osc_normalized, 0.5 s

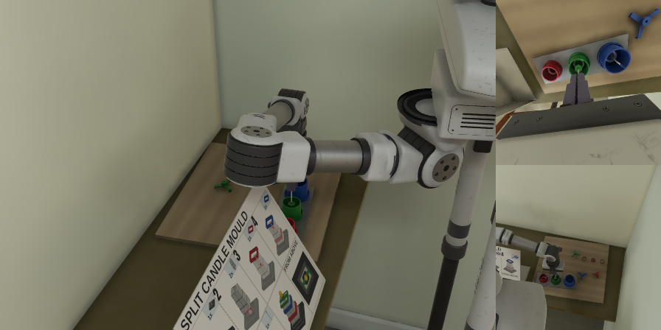R 519 -177 116, 0 0 -100, -7 -100 0, 1. Base. Camera 392 994 988, 16 -81 -57, -98 -17 -4

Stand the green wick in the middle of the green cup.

[0.004, -0.005, -0.166, 0.000, 0.000, 0.000, 0.99, 0.000, 0.000, 0.000]
